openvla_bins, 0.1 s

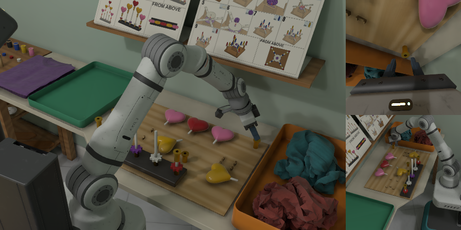R 308 67 1352, 45 71 54, -7 -57 82, 41. Base. Camera 1685, 2 -82 -57

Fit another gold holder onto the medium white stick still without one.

131 130 131 128 127 127 94 128 128 128
